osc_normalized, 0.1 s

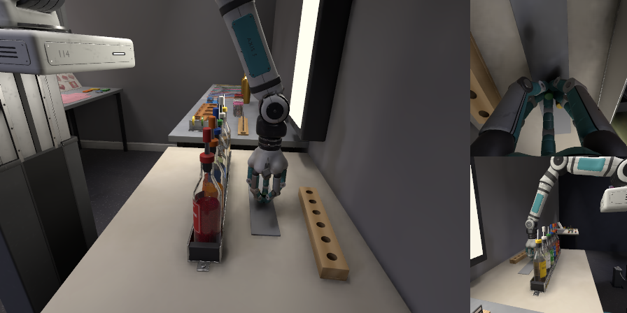R 602 83 28, 0 0 -100, -61 79 0, 10, tips 0 -13 145, 13 -5 146, 8 10 145, -8 10 145, -12 -4 145. Base. Camera 625 -525 401, -17 91 -39, 98 20 4

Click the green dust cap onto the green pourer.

[0.001, 0.001, 0.125, 0.000, 0.000, 0.000, 1.00, 0.000, 0.000, 0.000, 0.000, 0.000, 0.000, 0.000, 0.000, 0.000, 0.000, 0.000, 0.000, 0.000, 0.000, 0.000, 0.000, 0.000, 0.000]
